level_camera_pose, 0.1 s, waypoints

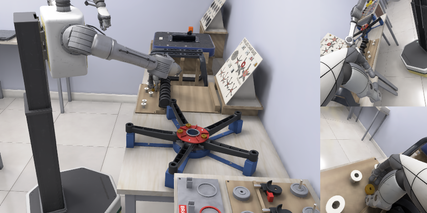R -10 809 1825, 0 100 0, -48 0 88, 34, tips 14 25 134, 26 76 136, 7 75 135, -10 43 71. L -361 528 2120, 0 100 0, -54 0 84, 4, tips 17 -36 122, 19 -66 124, 7 -47 80, -11 -43 71. Base. Camera 1620, 2 46 89, 100 -4 0
R497702706500600500452500588034t500500500i500500500m500500500r500500500 L410632780500600500446500584004t500500500i500500500m500500500r500500500 B500500500

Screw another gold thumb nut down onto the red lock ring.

R497704706500600500452500588035i501501500 L410632780500600500446500584003
